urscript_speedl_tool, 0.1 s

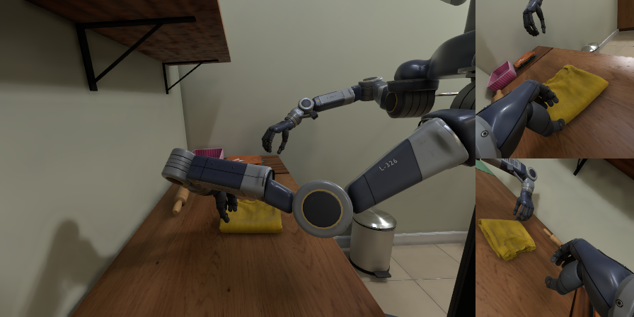R 142 221 900, -26 95 -15, -89 -30 -35, 32, tips 15 23 124, 21 70 126, 4 71 126, -13 70 122, -28 73 109. L -41 327 585, 21 98 7, -33 14 -93, 36, tips 15 -21 124, 21 -72 126, 4 -73 126, -13 -73 121, -27 -75 109. Base. Camera 394, -1 27 96, 100 5 0

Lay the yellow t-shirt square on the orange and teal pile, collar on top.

speedl(in_tool([0.103, 0.234, -0.012, -0.61, 0.23, 0.22]), a=5) # right
rq_move(169) # right
set_thumb([0.000, 0.000, 0.000]) # right
set_index([0.000, 0.000, 0.000]) # right
set_middle([0.000, 0.000, 0.000]) # right
set_ring([0.000, 0.000, 0.000]) # right
set_little([0.000, 0.000, 0.000]) # right
speedl(in_tool([0.000, 0.000, 0.000, 0.00, 0.00, 0.00]), a=5) # left
rq_move(158) # left
set_thumb([0.000, 0.000, 0.000]) # left
set_index([0.000, 0.000, 0.000]) # left
set_middle([0.000, 0.000, 0.000]) # left
set_ring([0.000, 0.000, 0.000]) # left
set_little([0.000, 0.000, 0.000]) # left
set_base([0.000, 0.000, 0.00])
